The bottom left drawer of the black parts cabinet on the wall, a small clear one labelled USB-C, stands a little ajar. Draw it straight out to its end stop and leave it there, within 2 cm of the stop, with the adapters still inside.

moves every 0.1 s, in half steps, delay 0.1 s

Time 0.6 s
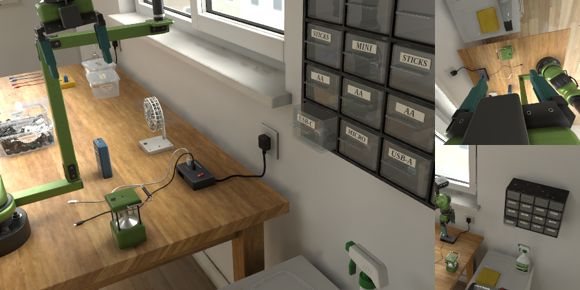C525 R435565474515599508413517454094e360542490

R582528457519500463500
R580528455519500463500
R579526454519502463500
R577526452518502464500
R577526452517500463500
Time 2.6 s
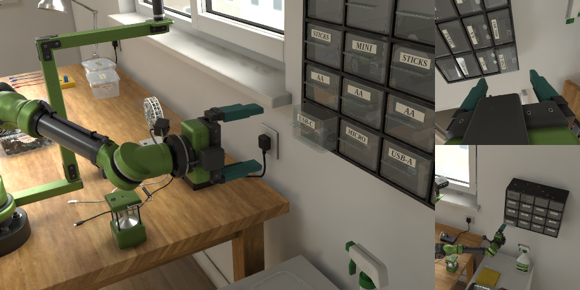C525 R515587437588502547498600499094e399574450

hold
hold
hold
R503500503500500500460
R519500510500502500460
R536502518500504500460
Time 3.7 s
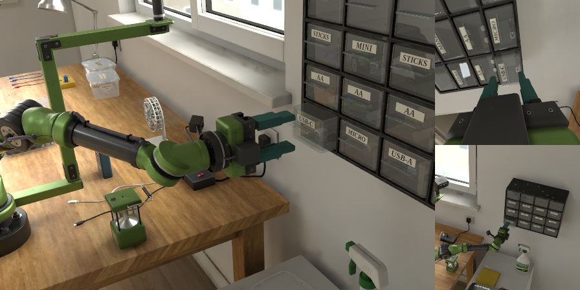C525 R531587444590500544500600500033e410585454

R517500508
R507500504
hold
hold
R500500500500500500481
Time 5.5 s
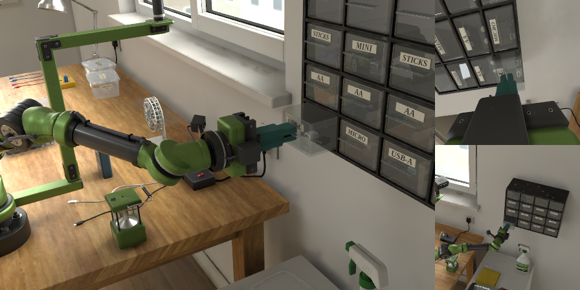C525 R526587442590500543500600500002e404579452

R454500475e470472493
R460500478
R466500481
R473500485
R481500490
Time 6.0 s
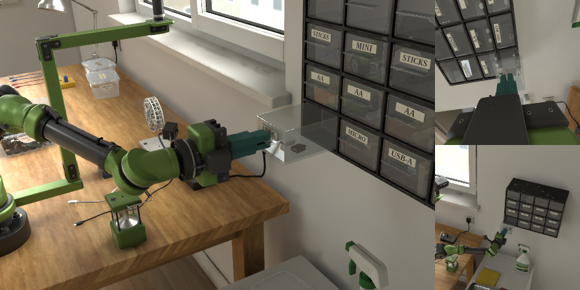C525 R515587436590500543500600500002e397572450

R487500493
R491500494
R496500496
R497500497
hold
hold
R500500500
hold
hold
hold
R500500500500500500530
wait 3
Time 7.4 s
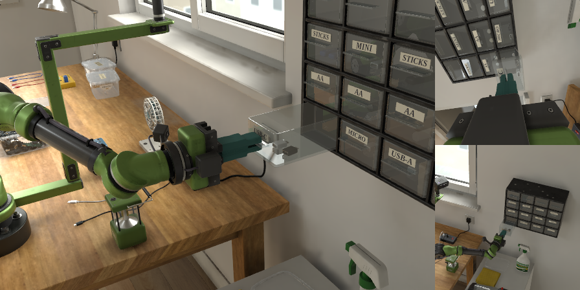C525 R513587435590500543500600500002e396572450

hold
hold
hold
hold
R493500496
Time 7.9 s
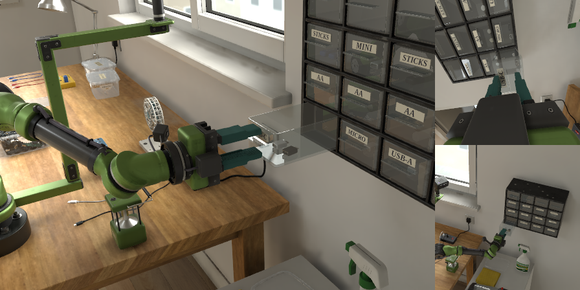C525 R513587435590500543500600500032e396572450

R476500488
R456500476
R440500467
R436500465
R444500471
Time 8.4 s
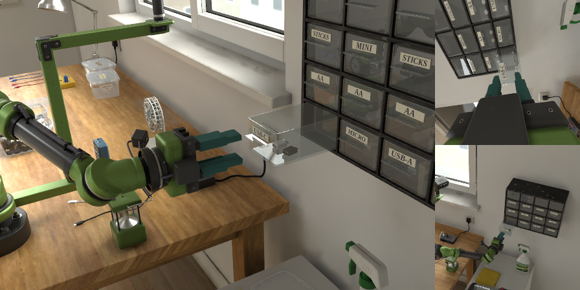C525 R501588429590500543500600500032e388567448

R460500481
R481500490
hold
hold
hold
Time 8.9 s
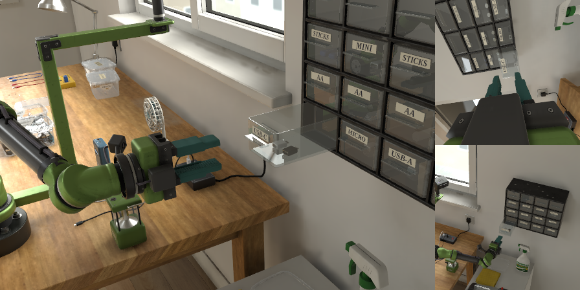C525 R496587426590500543500600500032e385566447

R500500500
hold
hold
hold
hold
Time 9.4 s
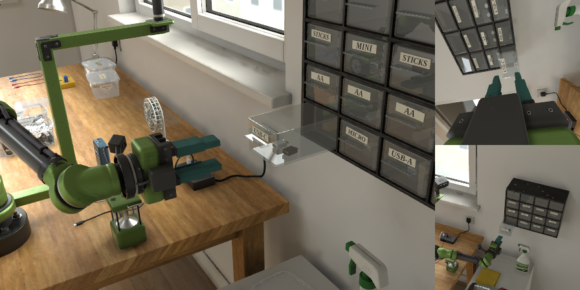C525 R496587426590500543500600500032e385566447

hold
hold
hold
hold
hold
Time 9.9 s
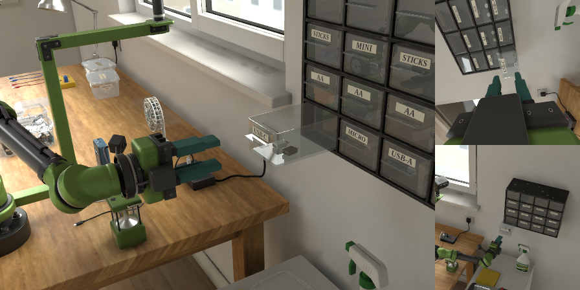C525 R496587426590500543500600500032e385566447

done
